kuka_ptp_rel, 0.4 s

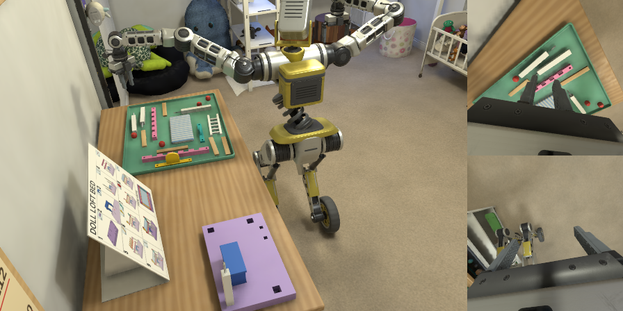R joints -5 115 27 116 -58 97 -145, 320 -338 220, 0 0 -100, 0 -100 0, 110. L joints 127 45 83 42 58 96 -52, 222 731 201, 0 0 -100, 61 -79 0, 31. Torso joints 237. Base. Camera -1417 556 913, 79 -14 -60, -23 -97 -8

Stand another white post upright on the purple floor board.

R: PTP_REL {A1 0.06, A2 -0.09, A3 -0.04, A4 0.02, A5 -0.05, A6 0.04, A7 -0.01}
L: PTP_REL {A1 -9.65, A2 2.16, A3 12.98, A4 4.89, A5 0.65, A6 -11.73, A7 -25.91}
